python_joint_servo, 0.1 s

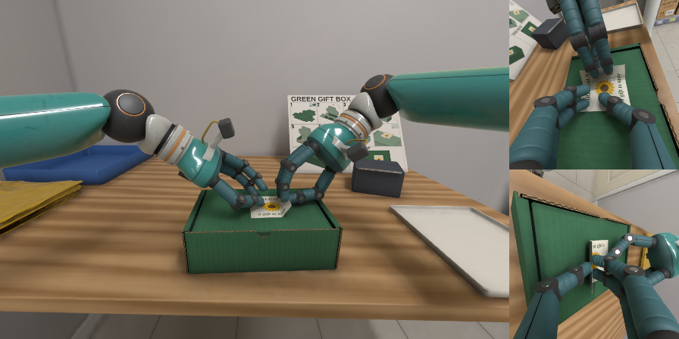R joints 73 31 -45 48 108 -84 -78, 565 -56 97, -19 69 -70, -10 69 72, 0, tips 0 -11 144, 12 3 146, -12 2 146. L joints 61 38 -48 79 93 -50 28, 572 -3 93, 22 -77 -60, -95 -4 -30, 12, tips 0 15 145, 12 -14 146, -12 -15 147. Torso joints 481. Base. Head 0 18. Camera 201 0 261, 95 0 -31, 0 -100 0
right.servo_j([1.268, 0.548, -0.792, 0.833, 1.877, -1.468, -1.367])
right.gripper.move(0.000)
right.move_thumb(0.000, -0.011, 0.144)
right.move_index(0.012, 0.003, 0.146)
right.move_middle(-0.012, 0.002, 0.146)
left.servo_j([1.071, 0.655, -0.832, 1.378, 1.632, -0.865, 0.481])
left.gripper.move(0.012)
left.move_thumb(0.000, 0.015, 0.145)
left.move_index(0.012, -0.014, 0.146)
left.move_middle(-0.012, -0.015, 0.147)
torso.move(0.481)
base.move(0.000, 0.000, 0.000)
head.move(-0.001, 0.315)

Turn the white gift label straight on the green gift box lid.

right.servo_j([1.272, 0.551, -0.791, 0.837, 1.877, -1.470, -1.365])
right.move_thumb(0.000, -0.006, 0.142)
right.move_index(0.012, -0.001, 0.144)
right.move_middle(-0.012, -0.003, 0.144)
left.servo_j([1.074, 0.652, -0.836, 1.374, 1.626, -0.868, 0.485])
left.move_thumb(0.000, 0.015, 0.146)
left.move_middle(-0.012, -0.013, 0.147)
